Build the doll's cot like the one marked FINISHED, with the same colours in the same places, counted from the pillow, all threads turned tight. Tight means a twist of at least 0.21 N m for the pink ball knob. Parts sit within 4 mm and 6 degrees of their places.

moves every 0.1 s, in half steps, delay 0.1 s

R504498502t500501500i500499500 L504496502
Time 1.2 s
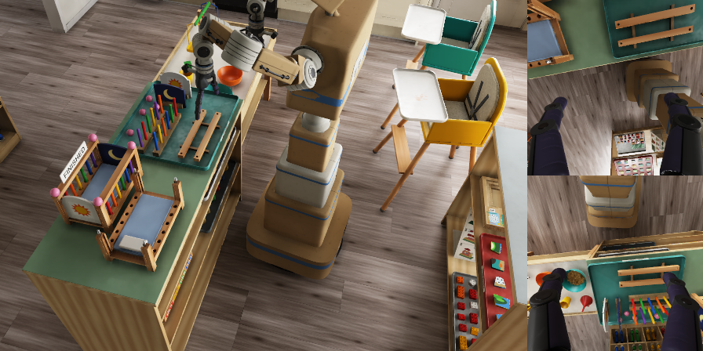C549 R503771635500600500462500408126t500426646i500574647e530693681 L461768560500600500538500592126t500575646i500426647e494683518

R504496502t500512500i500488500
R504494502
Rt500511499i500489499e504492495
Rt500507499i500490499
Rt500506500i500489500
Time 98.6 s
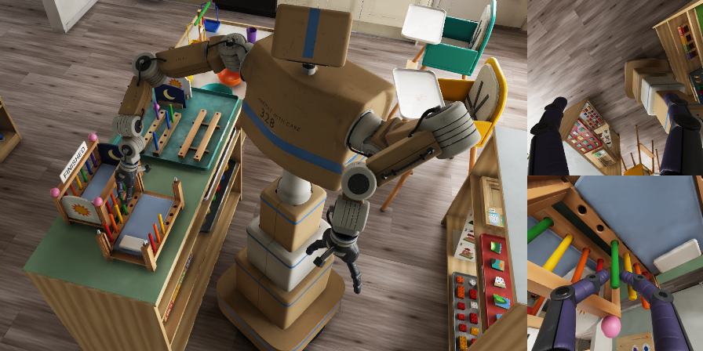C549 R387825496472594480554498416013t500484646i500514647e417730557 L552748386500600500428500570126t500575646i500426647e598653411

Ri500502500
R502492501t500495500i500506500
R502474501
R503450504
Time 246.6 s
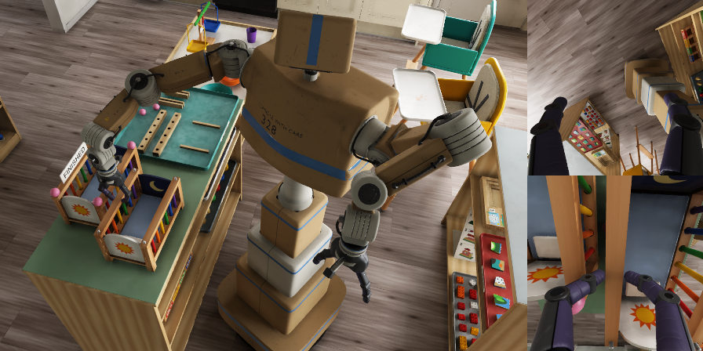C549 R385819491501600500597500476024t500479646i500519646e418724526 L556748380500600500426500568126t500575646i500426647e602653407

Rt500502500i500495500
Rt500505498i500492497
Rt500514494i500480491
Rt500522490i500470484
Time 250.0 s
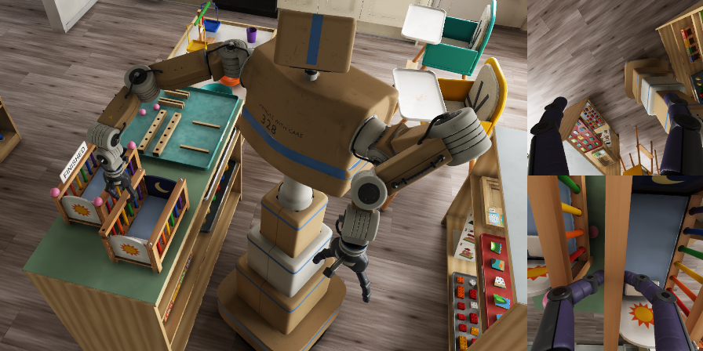C549 R391818490500600500597500476018t500481646i500515646e417723530 L556748380500600500426500568126t500575646i500426647e601653406

R502484501
R504484502
R504484500t500523489i500471485
R503484499
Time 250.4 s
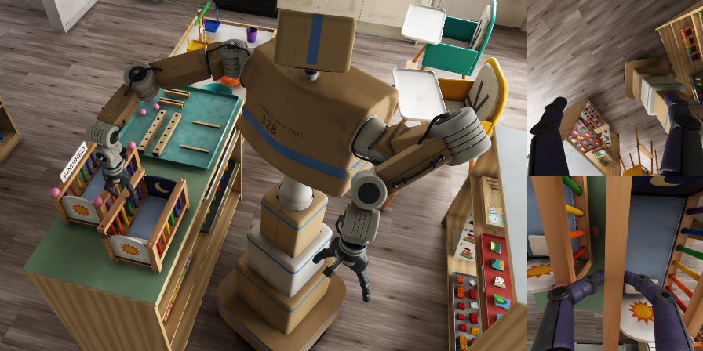C549 R391815490500600500597500476018t500481646i500515646e417722531 L556748380500600500426500568126t500575646i500426647e601653406

R503482499
R504498502
hold
hold
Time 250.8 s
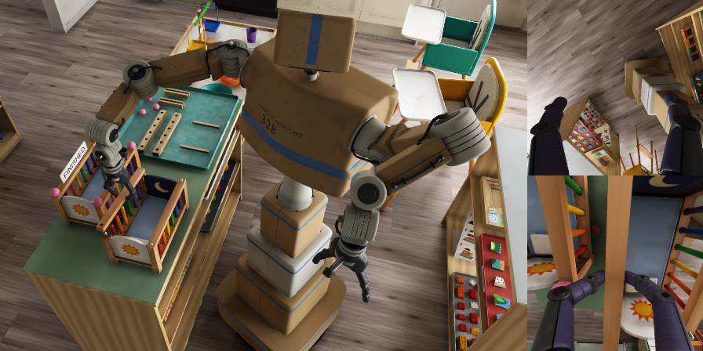C549 R391814490500600499597500476018t500482645i500516646e416721532 L556748380500600500426500568126t500575646i500426647e601653406

hold
hold
hold
hold
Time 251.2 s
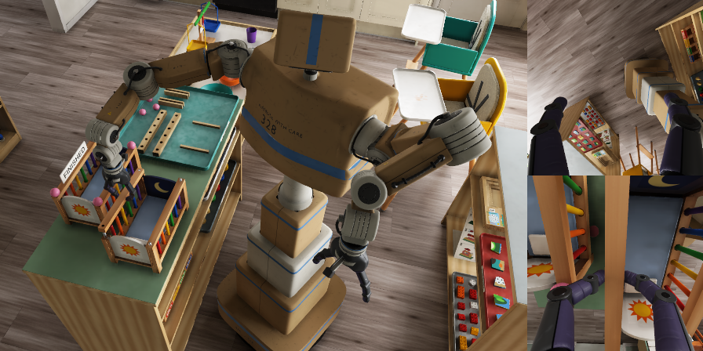C549 R391815490500600500597500476018t500482645i500516646e416721531 L556748380500600500426500568126t500575646i500426647e602653407

hold
hold
hold
hold
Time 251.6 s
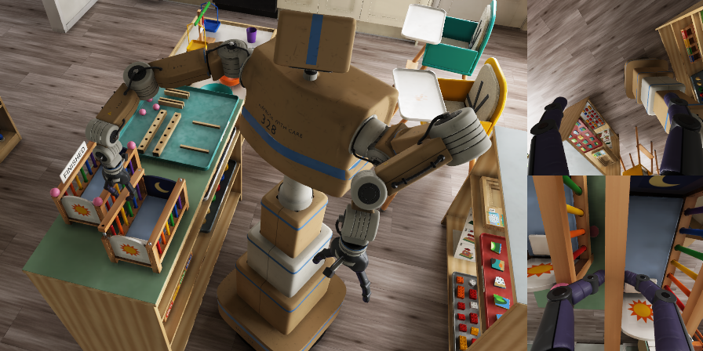C549 R391815490500600500597500476018t500482645i500516646e416721531 L556748380500600500426500568126t500575646i500426647e602653406

hold
hold
R502496501
R502498501502500501500
R503500499504500500500
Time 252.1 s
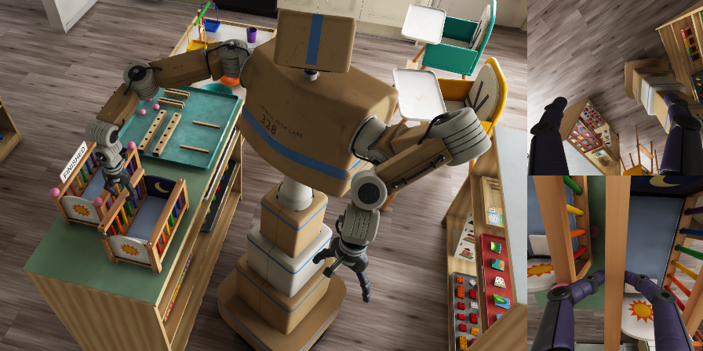C549 R391815490500600500597500476018t500482645i500516646e416721531 L556748380500600500426500568126t500575646i500426647e602653406

R503500499
R503500499504500500500
R504498502504500500500
R504496502505500498500
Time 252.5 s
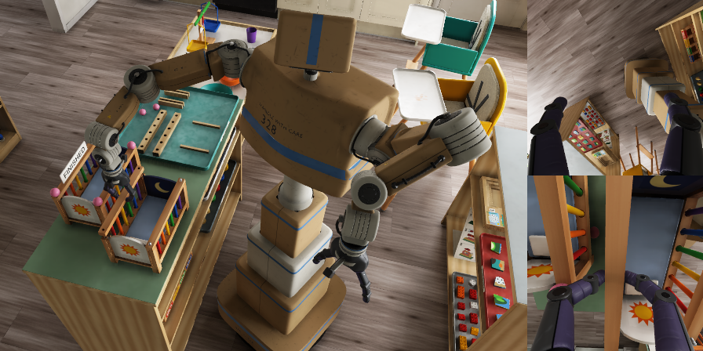C549 R391815489500600503597500476018t500482645i500516646e417722528 L556748380500600500426500568126t500575646i500426647e601653406

R504492502505500498500
R504490502505500498500
R504490502504500500500
R502490501504500500500
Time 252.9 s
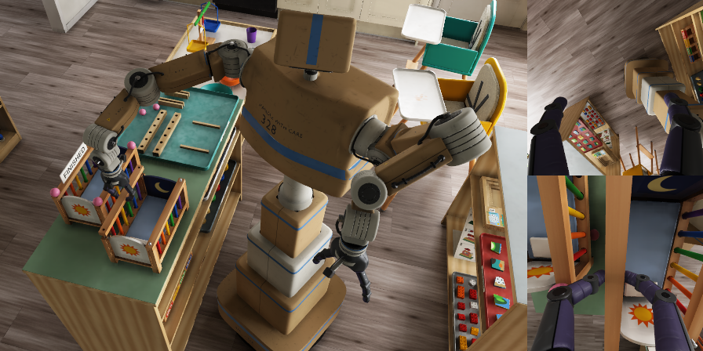C549 R391815490502600506597500476018t500482645i500516646e418722524 L556748380500600500426500568126t500575646i500426647e602653406

R502490501505500498500
R504490502505500498500e510492469
R504488502507500499500e513490468
R504486502e508490473
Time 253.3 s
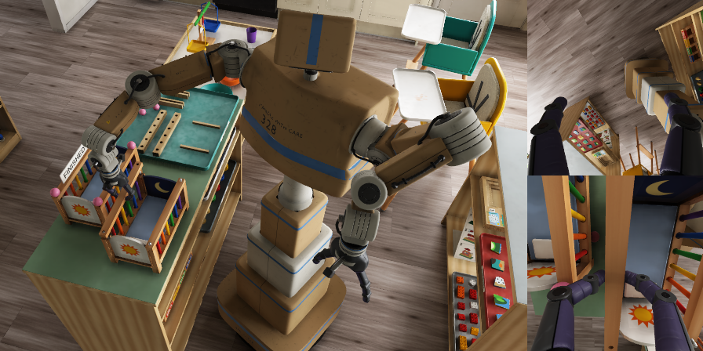C549 R391813489503599510597500476018t500482645i500516646e420721520 L556748380500600500426500568126t500575646i500426647e602653406

R504486502e504492482
R503488504502500501500e505492489
hold
hold
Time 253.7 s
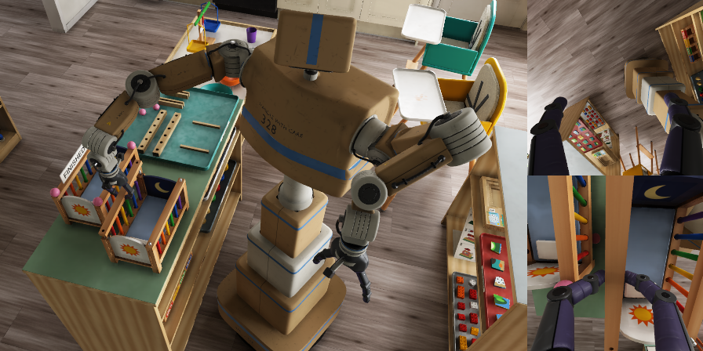C549 R391811489503599512597500476018t500482645i500516646e420718518 L556748380500600500426500568126t500575646i500426647e602653406

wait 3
R504496506
R506498507
hold
hold
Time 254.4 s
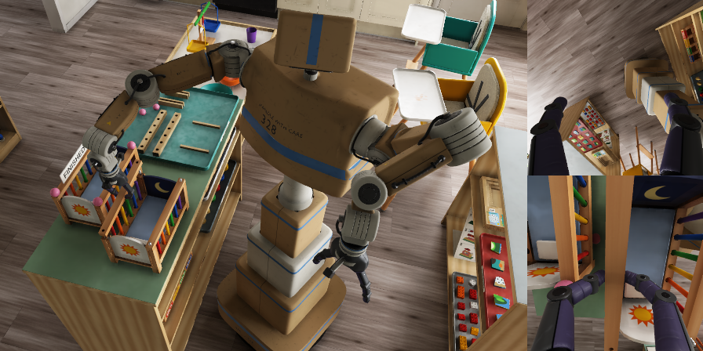C549 R391812489503599512597500476018t500482645i500516646e420718518 L556748380500600500426500568126t500575646i500426647e602653406

hold
hold
R504500506496500500500
R503504508493500501500
R505502509492500503500
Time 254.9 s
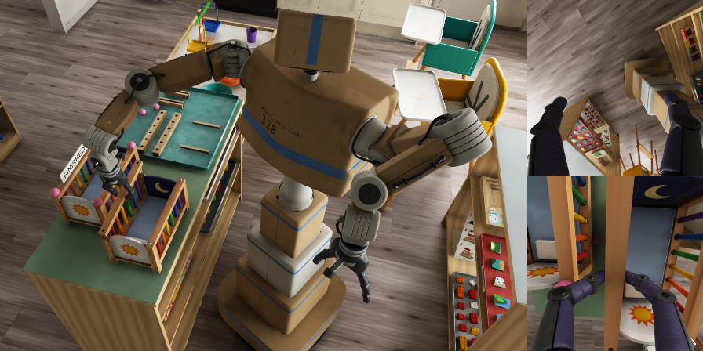C549 R391812490502599510597500476018t500482645i500516646e420718520 L556748379500600500426500568126t500575646i500426647e602653406

R505498509492500503500
R505494509492500503500
R504492506491500500500
R505488504493500501500
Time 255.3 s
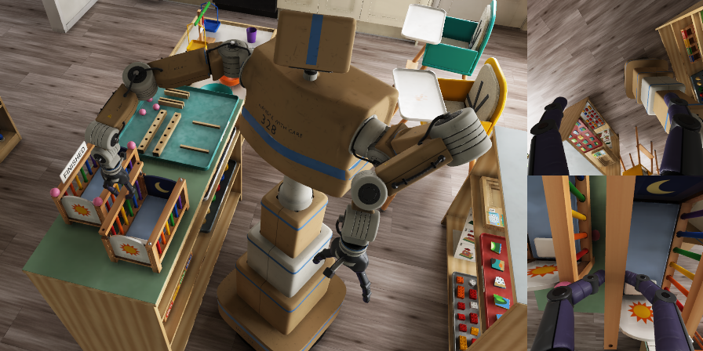C549 R391812490501600505597501476018t500482645i500516646e417718527 L556748380500600500426500568126t500575646i500426647e602653406

R503484504493500501500
R503482504495500502500
R503484504
hold
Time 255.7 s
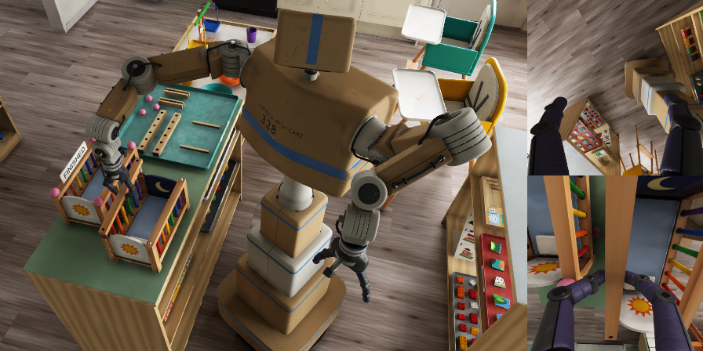C549 R391810490500600500597500476018t500482645i500516646e416716532 L556748380500600500426500568126t500575646i500426647e602653406

hold
R504494502
hold
hold
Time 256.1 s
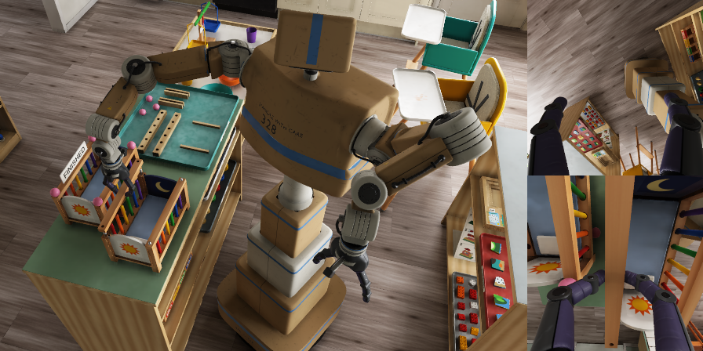C549 R391809491500600501597500476018t500482645i500516646e416716532 L556748380500600500426500568126t500575646i500426647e602653406

R503484504493502501500
R506470510488506501500
R515464534488524501500
R526468561491544500500
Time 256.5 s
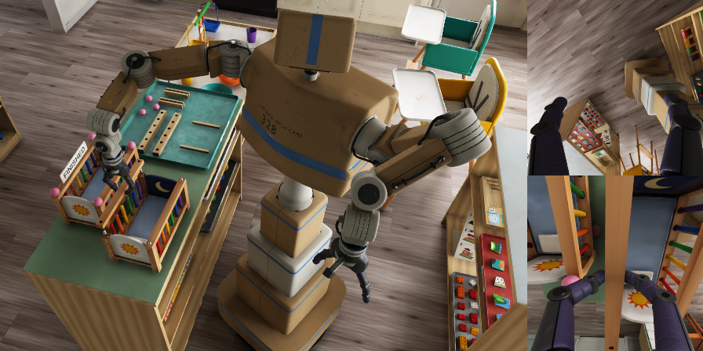C549 R391806491499600496596500473018t500482645i500516646e415715537 L556748379500600500426500568126t500575646i500426647e601653406

R535476585496560500500
R541484595498568499500t500522491i500470484
R543488600500570500500
R544490603500572500500
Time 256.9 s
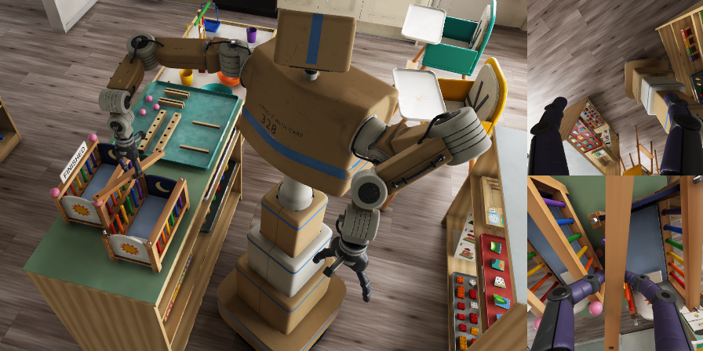C549 R398802509496600493576499435018t500482645i500516646e415714558 L556748380500600500426500568126t500575646i500426647e602653406

R544492603501570498500
R543496600499566497500
R544500603501564498500
R542502602500562500500
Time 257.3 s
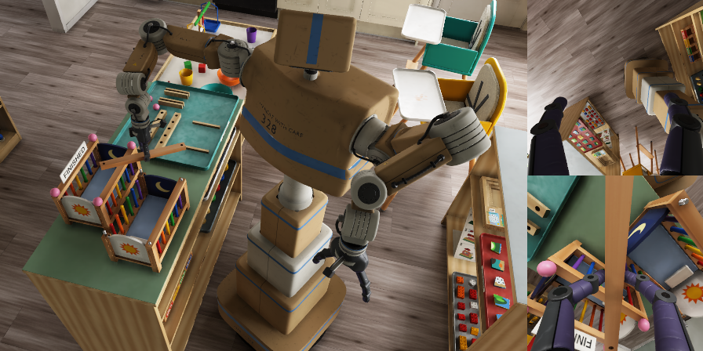C549 R406801530493600496537498407018t500482646i500516646e421713579 L556748380500600500426500568126t500575646i500426647e601653406

R543506600501560498500
R541512599501556498500
R539532590500552500500e552494558
R536554579500546500500e538500540 Le498504504
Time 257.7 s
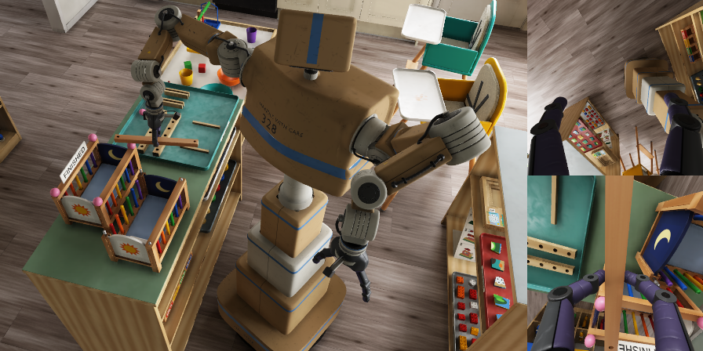C549 R414804550492600499496499400018t500482646i500516646e432710595 L556748380500600500426500568126t500575646i500426647e601653406

R523578553501532498500
R512594526500518500500
R505602504500508500500
R501604494e451536439
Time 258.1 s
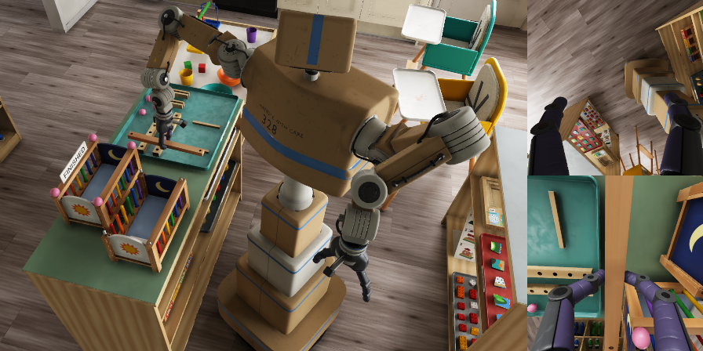C549 R418821560493600501476499403018t500482646i500516646e435712598 L556748380500600500426500567126t500575646i500426647e601653407

R500604491e451546430
R502598490
R502576492
R503550495
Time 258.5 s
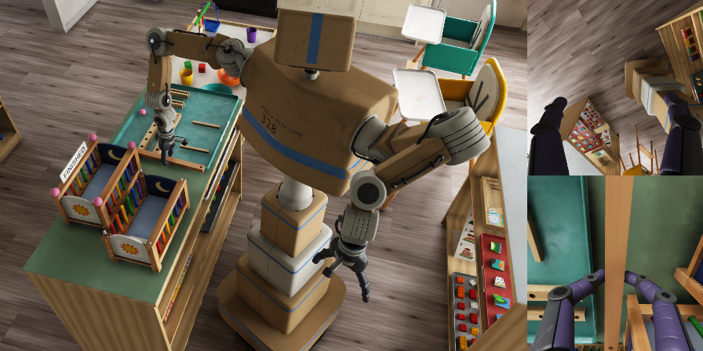C549 R418843558493600501475499403018t500482646i500516646e426721584 L556748380500600500426500568126t500575646i500426647e601653406

R502524496
hold
hold
hold
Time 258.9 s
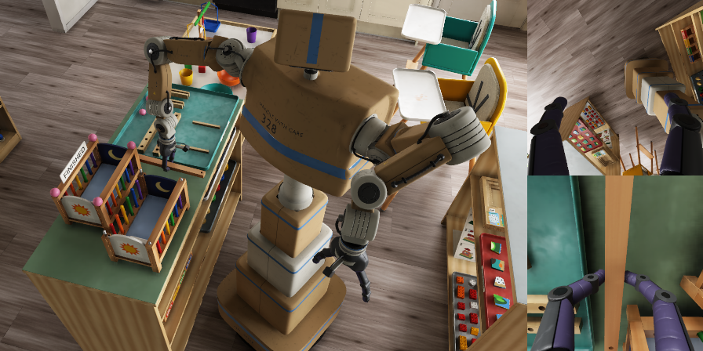C549 R418848557493600501475499403018t500482646i500516646e424726580 L556748380500600500426500568126t500575646i500426647e601653406

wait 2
R501496498
hold
R501496498
hold
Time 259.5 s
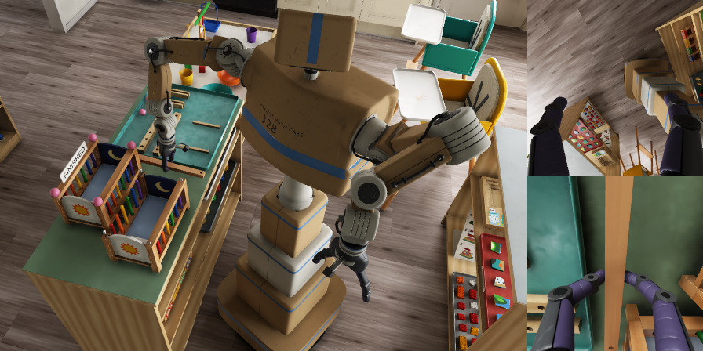C549 R417848557493600501475499403018t500482646i500516646e424726579 L556748380500600500426500568126t500575646i500426647e601653406

hold
R501510498499500497500
R500524496499500493500
R500530496498500490500
R500526496
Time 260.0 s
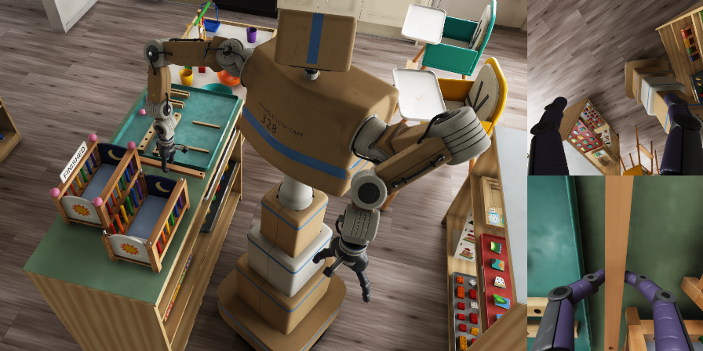C549 R417850556495600500475499403018t500482646i500516646e424728577 L556748380500600500426500568126t500575646i500426647e601653406

R501522498499500497500
R504520500t500517493i500476489
R504516502t500506498i500491497
R502512501t500499500i500501500
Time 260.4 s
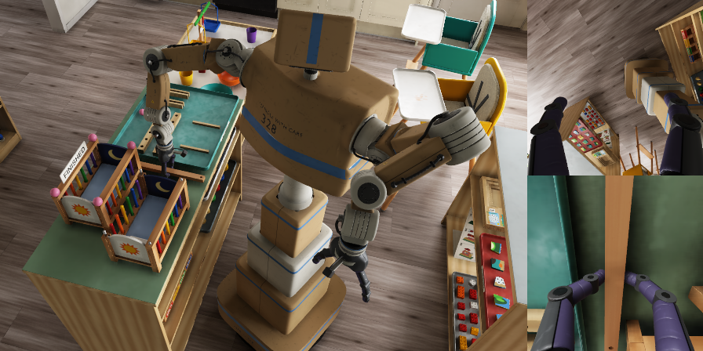C549 R417856556499600500475499403018t500482646i500516646e423733574 L556748380500600500426500568126t500575646i500426647e601653406

R502506501t500497500i500503500
Rt500495500i500504500
Rt500492500i500508500
Rt500491500i500509500
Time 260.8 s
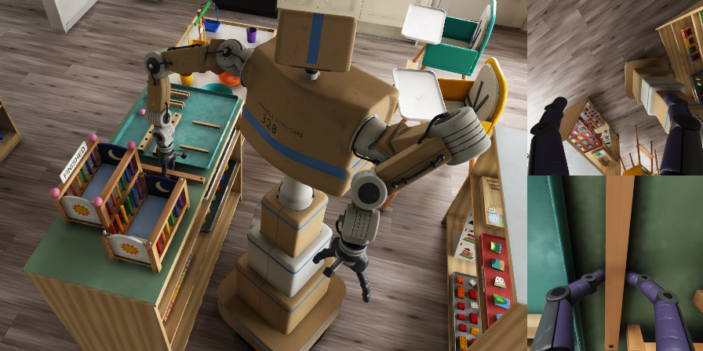C549 R417858556498600500475499403023t500479646i500519646e424734573 L556748380500600500426500568126t500575646i500426647e601653406

Rt500492500i500509500
hold
Rt500497500i500503500
R502494501t500501500i500497500
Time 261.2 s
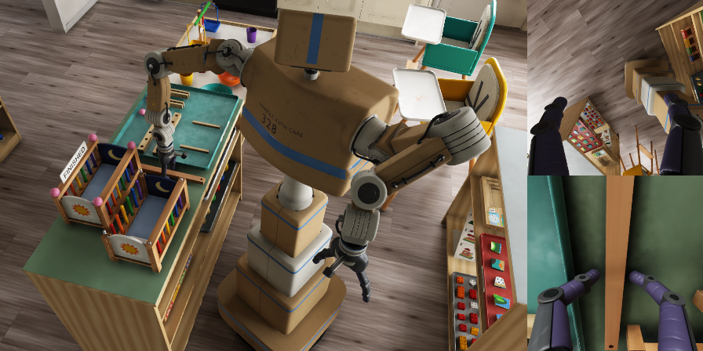C549 R417858556498600500475499403040t500471645i500527646e424734573 L556748380500600500426500568126t500575646i500426647e601653406

R502478501i500497500
R500454500t500504501i500496501
R500422500t500504501i500496501
R501400498t500504500i500496500
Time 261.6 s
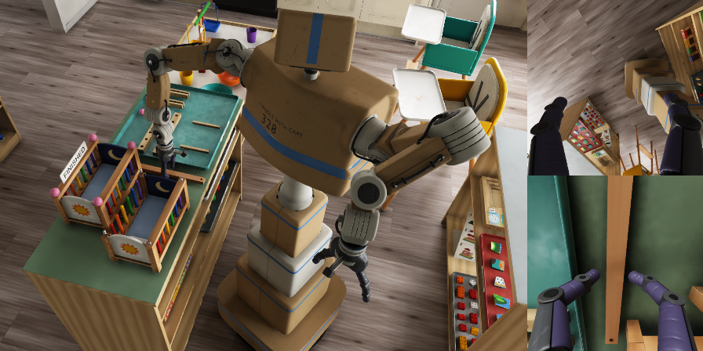C549 R417854556498600500475499403037t500472646i500525646e423731575 L556748380500600500426500568126t500575646i500426647e601653406

R499388493500496500500i500499500
R497388483501494498500t500506498i500491497
R490388471501490498500t500503500i500499500
R484396459501486498500t500505499i500492498
